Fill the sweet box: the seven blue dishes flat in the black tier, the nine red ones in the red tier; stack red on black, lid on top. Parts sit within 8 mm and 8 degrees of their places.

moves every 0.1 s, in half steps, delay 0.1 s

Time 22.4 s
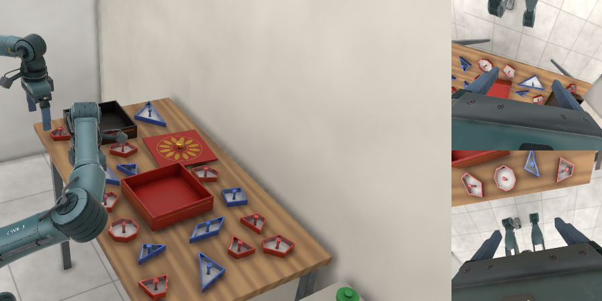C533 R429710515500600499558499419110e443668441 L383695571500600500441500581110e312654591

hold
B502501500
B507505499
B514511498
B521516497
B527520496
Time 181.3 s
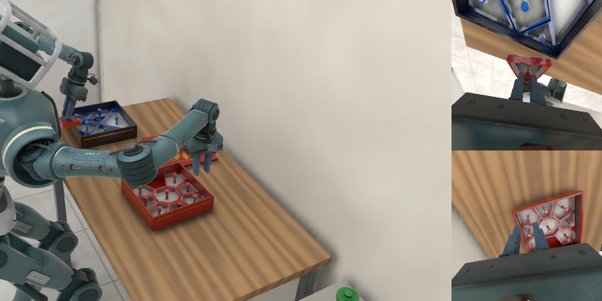C533 R500735576500600500414500448026e461686511 L377746662474593476570501428013e323691712

L611502418498450499500e615464483
L613502418499450497500
L613500418499450497500
L616500417498450499500
L615500419498450499500
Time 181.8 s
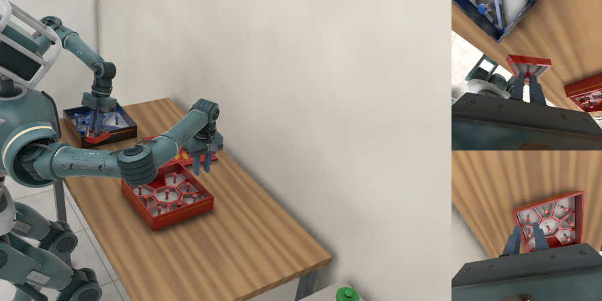C533 R500734576500600500414500448026e461686511 L407746639487593467594501467013e354681706

L615500419499450497500
L615500419499450497500
L614500421500450500500e585478421
L614502421500450500500
L615502423499450497500
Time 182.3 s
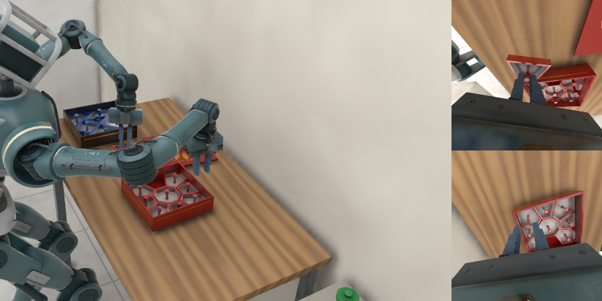C533 R500734576500600500414500448026e461686511 L438746617503594465599502512013e381676689

L603500430499454497500
L590500441499460497500
L561500460501472498500
L531502481501486498500
L513508494
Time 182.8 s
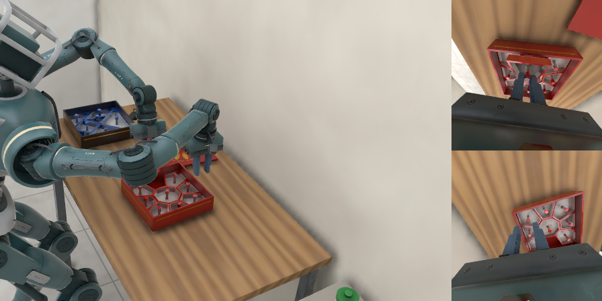C533 R500735575500600500414500448026e461686511 L460746602515594468589501545013e396674667

L504516500
L502522501
L500520500
L500512500
hold
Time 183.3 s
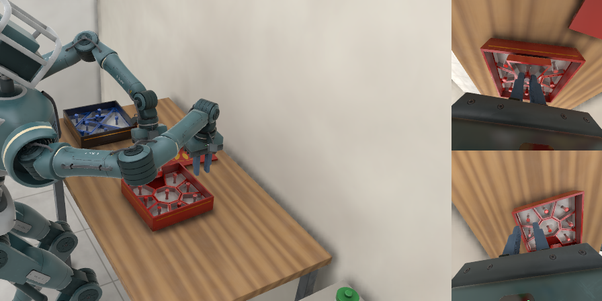C533 R500734576500600500414500448026e461686511 L461751602516593468589500546013e397676666

hold
hold
L503498499
L506500499
L508504498
L511508498
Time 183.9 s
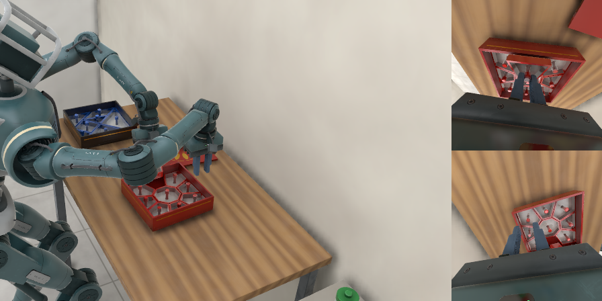C533 R500734576500600500414500448026e461686511 L462751601516593468589500546013e398677665

L510520499
L507530500
L503538499
L500538500
L500534500
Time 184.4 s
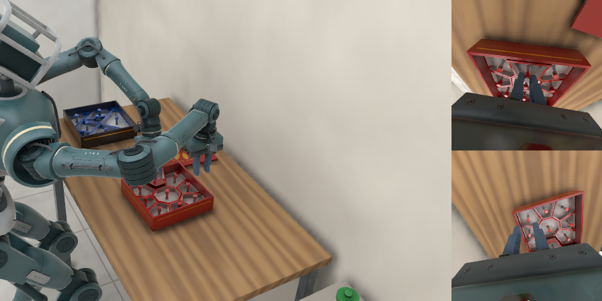C533 R500734576500600500414500448026e461686511 L463758601516593468589500546013e400681664

L500526500
L500516500
L502508501
L500506500
L500504500
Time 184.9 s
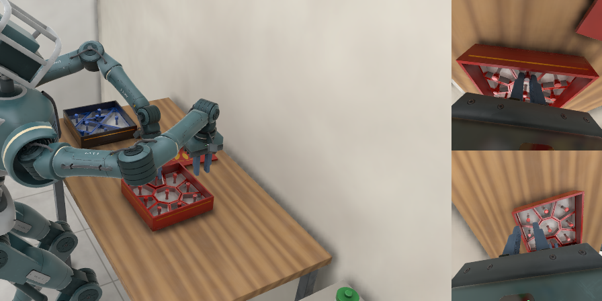C533 R500734576500600500414500448026e461686511 L464764601516593468589500546013e401684663

hold
L500500500
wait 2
L500500500499500502513
hold
L499500502500500500500
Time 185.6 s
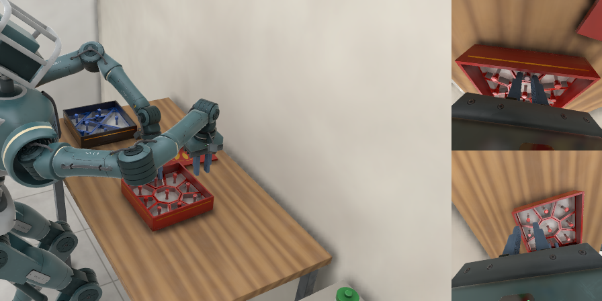C533 R500734576500600500414500448026e461686511 L464764601516593468589501546023e401684663

hold
L500500500
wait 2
R498490499500502500495 L500486500500500500495
R497482498500508500500 L500470500
R491484492500524500500 L499448502502506501500
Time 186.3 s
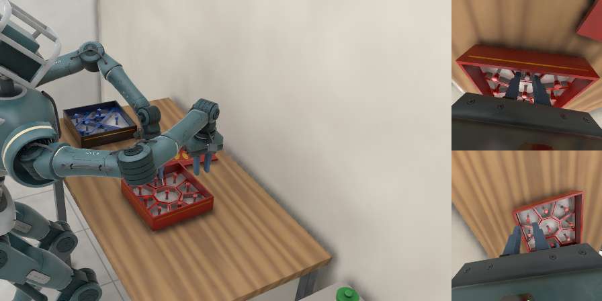C533 R500734575500600500414500449021e461685511 L464763601516593468589500546021e401684664

R482492484500544500500 L498436503503516502500
R474498477500562500500 L497452508508534503500
R469500474500574500500 L496478514512554503500
R468500473499580502500 L497494517517566503500
R469500474501580503500e483502468 L495500518518570502500
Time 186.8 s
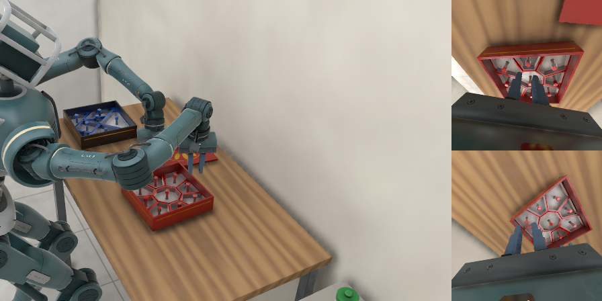C533 R495731571501600500400501492021e458685505 L463751603507595471598500522021e401682663

R469500474502580501500e479500466 L497502519517572499500
R468504472500580500500 L498502522517572496500
R469516474499578502500 L501500522519572493500
R471532475499572502500 L502500520518572490500
R478556482500554500500 L502502520514570490500
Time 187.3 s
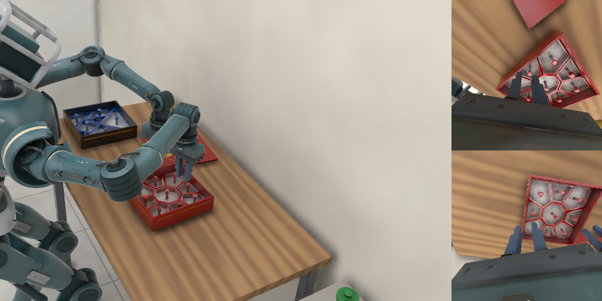C533 R486733563500600500421500562021e453687496 L462751609494599488590500457021e404685657

R488576490500534500500 L503502518512562489500
R493582496500518500500 L503500514508546491500
R497574498e499512494 L502500508506528494500
R500548500e502506501 L501508503502512497500
R502524501e502504501 L502516501500504500500
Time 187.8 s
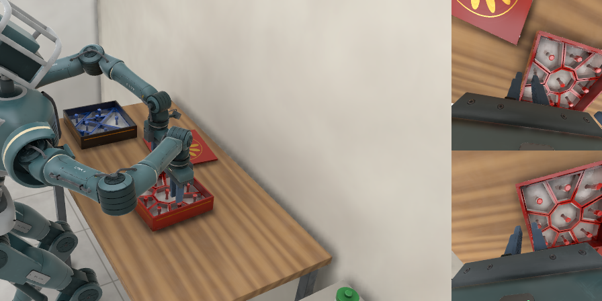C533 R483752560500600500443500582021e451694492 L463751613500600500558500419021e403684657

R500510500 L500522500
R500504500 L500520500
L500512500
hold
hold
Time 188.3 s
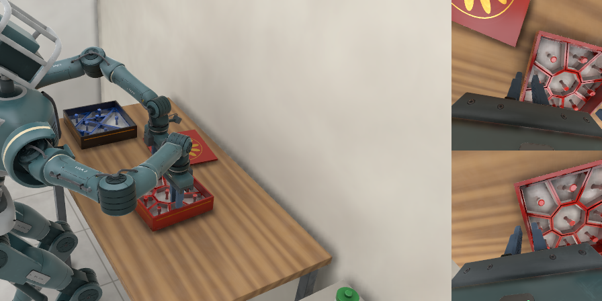C533 R483755560500600500443500582021e452694492 L463756613500600500557500418021e404686657

L498500499
hold
L500500500
R500502500 L500502500
R503506499501500503500 L501508498
R503516499 L502516497501500498500
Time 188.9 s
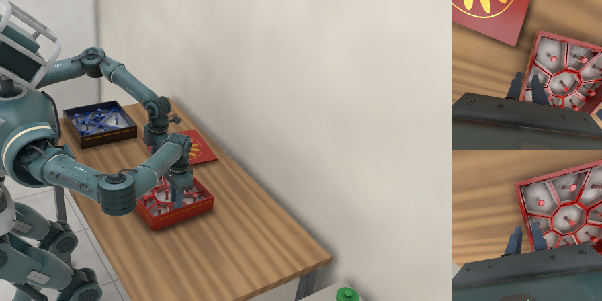C533 R483755560500600500443500582021e452694492 L463756613500600500557500418021e404686657

R503524499 L503524495
R503528499 L500528496
R502528501 L501530498
R500528500 L501528498
R500526500 L501526498
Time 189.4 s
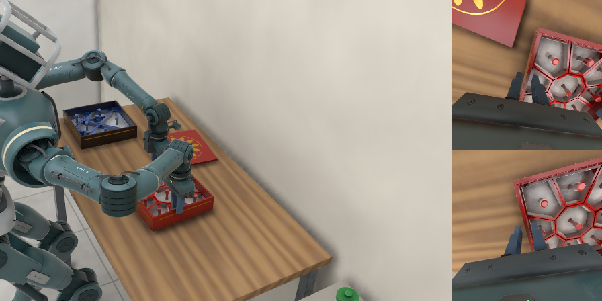C533 R484761560499600500443499582021e452696492 L463762612500600500557500418021e405689656

R500518500 L500518500
R500510500 L500510500
hold
L500502500
R500500500500500500479 L499500502500500500479
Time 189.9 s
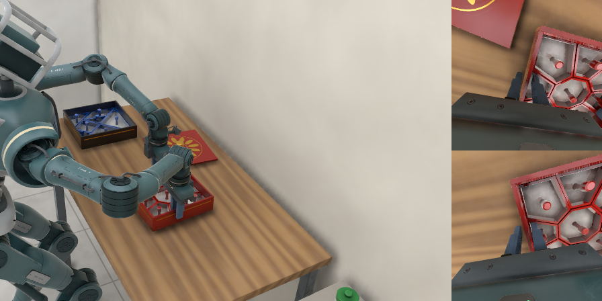C533 R484766560499600500443499582021e453697493 L463767611500600500557500418021e406692656

hold
hold
hold
hold
hold
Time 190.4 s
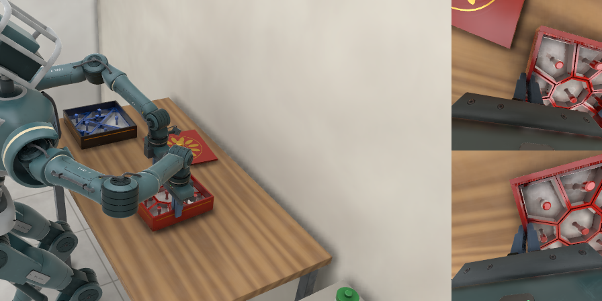C533 R484766560499600500443500582005e453697493 L463767612501600500557500418006e406692656

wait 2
R499486502 L499486502
R498468503 L498468503
R493432512 L493432512
R483404523 L483406523
R473414540e508464521 L473416540
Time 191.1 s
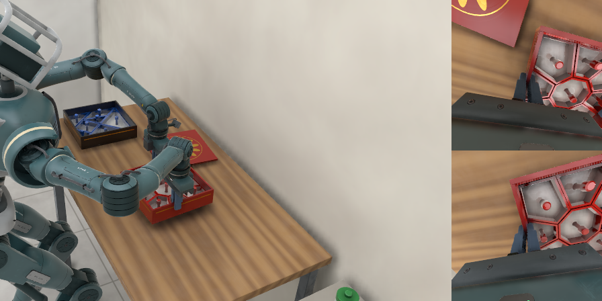C533 R482756562499600500443500582005e453695493 L462757613500600500557500418006e404688657

R460442555e515466533 L462444556
R451472571502502501500e521468546 L452474572
R444488578e524472555 L445490579500502500500
R439494585e527472566 L441496586
R438496586e524472574 L440496587
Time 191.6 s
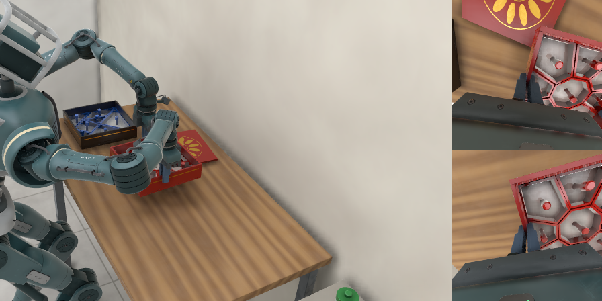C533 R470746579499600499444500583005e457686503 L450747631501600500556499417006e393678675

R440496587502502501500e523474580 L440498587e433488569
R438496586e518476584 L439498585e431492565
R438496586e513478588 L439496585502502501500e427496560
R438496586e507480590 L441496586e424500556
R439496589504502500500e502484594 L440498587e420504551
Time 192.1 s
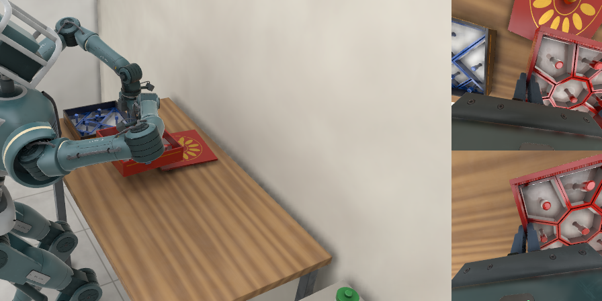C533 R453746603499600498445501583005e463679527 L434747654501600500556499417006e374676694

R438496591e496486597 L440498587e418508548
R439496589e490488595 L439498585e417514542
R440494587504502500500e483492594 L439496585502502501500e417514535
R440494587e476496594 L439496585e415516529
R439494589e470498592 L439498585499502502500e417522523
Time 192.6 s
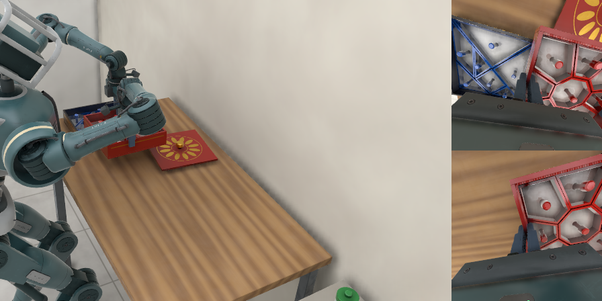C533 R436746626499600498445501584005e461675554 L418747678501600500555499416006e351679707

R439494589504502500500e465500589 L440500587e420524518
R439494589e460504586 L441498586e423524513
R441494590e456506581 L441498586503502502500e426526508
R442494589506502502500e450510579 L441498586e431528504
R445492583 L444498578e441526500
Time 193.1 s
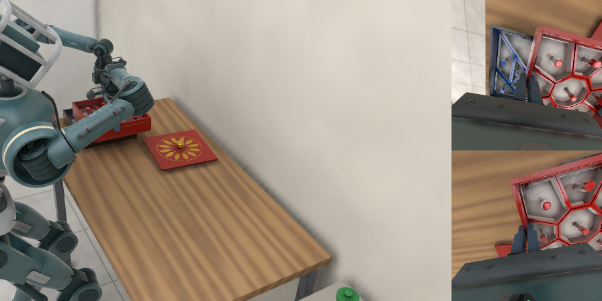C533 R420747649499600497446502584005e450676580 L402747702501600499553499415006e328686712

R451492573 L452498569e452520498
R464492557 L462498552
R473494542507502500500 L474498538
R486492526 L486498522
R494492513 L494498510
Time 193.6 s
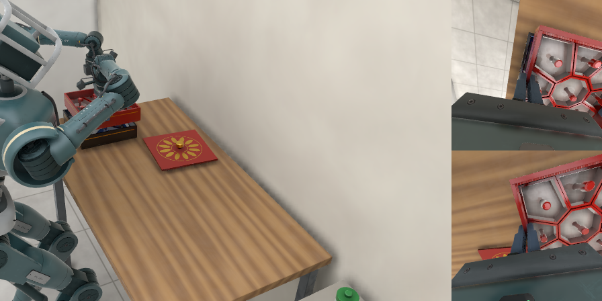C533 R409747665499600497447502585005e437680596 L391747717501600500553499415005e316692711

R498496506 L496502502
R500500504 L498506499
R501502503 L499508497
R501502503 L499508497
hold
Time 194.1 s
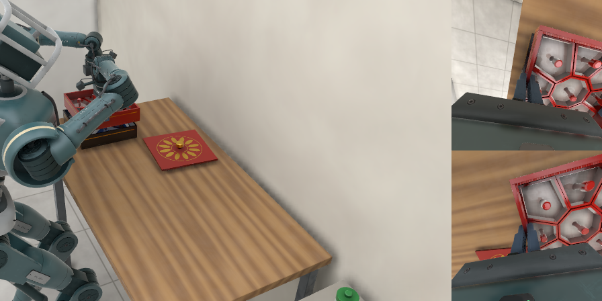C533 R408748665499600498447501585005e436681597 L391749718501600500553499415005e315693711

hold
hold
R499492502504502500500 L498498499502502501500
R496492502 L497498498
R492492502 L494500498
R489494502504504500500 L491500499502504501500
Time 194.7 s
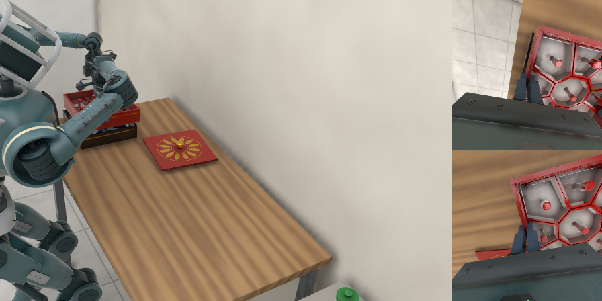C533 R408749665499600498447502585005e436681597 L390749718501600500553499415005e315693711

R486498503 L491502499
R489500502 L491504499
R493502503506502502500 L494506498
R498502503 L497508498
R499502502504502500500 L499508497
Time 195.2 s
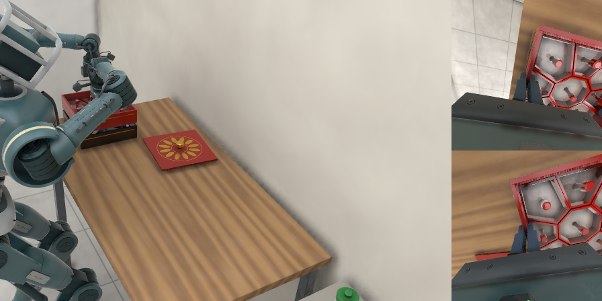C533 R405750666499600498448501586005e435682598 L388751718501600500552499414005e313694711

R501502503 L499508497
R501502503 L499508497
R501500503 L499506497
R499498502 L499504497
L499504497501502503500
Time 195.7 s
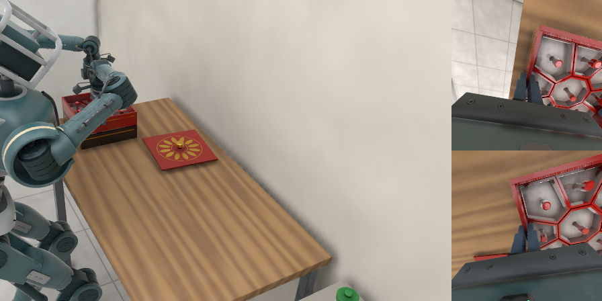C533 R405752665500600498448501586005e435682598 L388753718502600500552499415005e313695711

R501496503
hold
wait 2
R501498503503502502516 L499506497499502502516
hold
R500500500
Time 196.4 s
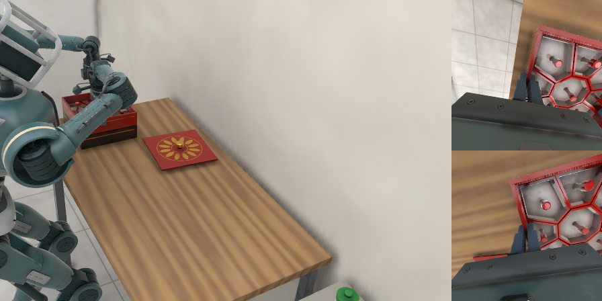C533 R405753666499600499449500586010e435683598 L388753718502600500552499414007e313695711

hold
L500500500
hold
hold
R498488499 L500486500
R499470497 L501470498
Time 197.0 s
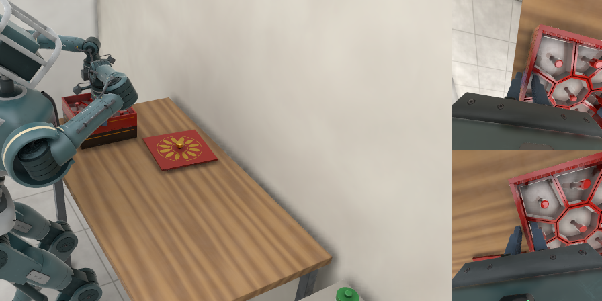C533 R405752666499600500449499586021e436683598 L388754718501600500551499414021e313695711

R505440489 L511454493
R513420475 L526448485
R528428444 L555462469502500497500e548462502
R545454415 L585486452503500495524e574458502
R556478396500500500500 L605498439505500496500e598458498
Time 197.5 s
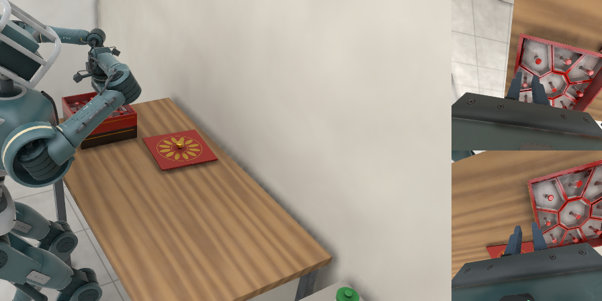C533 R409736657499600500449499586021e439674590 L397743713503600501551500414022e318690711

R560494386 L613500434503498495500e610462491
R561500380 L616500432504498493500
R561502380498500499500 L616500432504500493500
R561504380 L618500433503500492500
R561504380498500499500 L615500433503500492500
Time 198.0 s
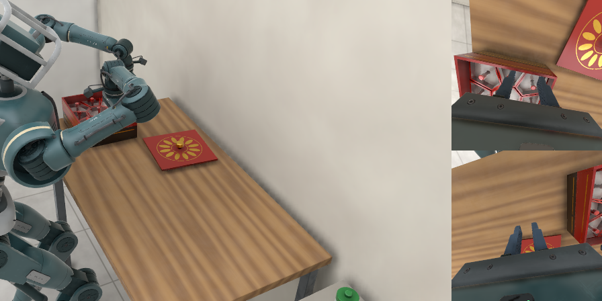C533 R426734626499600501449499586021e456670560 L428743695507600505551501414045e348680708

R562502379e520512364 L616500432504500493500e611492447
R560502382e507518365 L615500433504500493500e608496438
R555504390e498526376 L617500434503500492500e603506430
R548504405498500499500 L617500434503500492500
R532502438 L611506437504500493500
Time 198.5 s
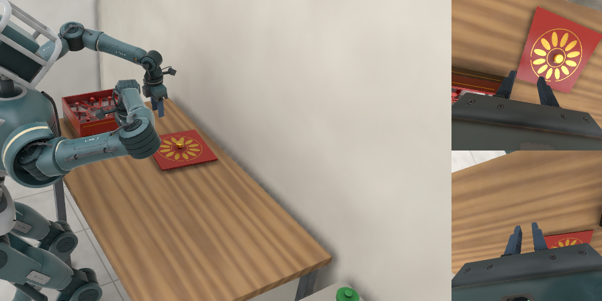C533 R442735595499600501449499586021e460674524 L460744676512599508552500414045e378679693

R519500467 L599514444503500495500
R507500488 L574534462503500495500
L544556478
L520568494
L506566502
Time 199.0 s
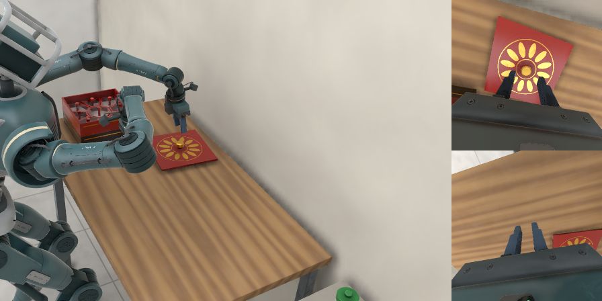C533 R445735589500600500449500586021e459678514 L480753665515598510552501414045e397689674

L501546503
L499524502
L499510502
hold
hold
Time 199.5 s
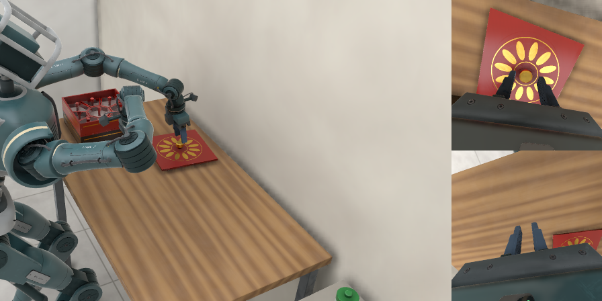C533 R445735589500600500449500586021e459678514 L480762665516598510552501414045e399694674

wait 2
L498502499
L495512497
L492524497498500499500
L494534498
L498538499
L501530498
